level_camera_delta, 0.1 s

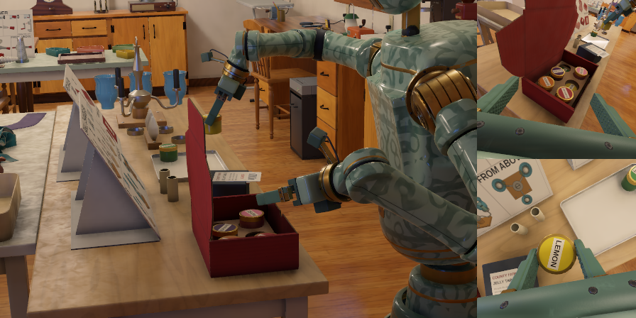R -82 443 2007, -48 88 5, 8 -1 100, 53. L 79 446 1376, -58 36 74, 79 1 61, 110. Base. Camera 630, -1 27 96, 100 3 0

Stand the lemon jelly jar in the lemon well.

R515496437500489499490 L500500500
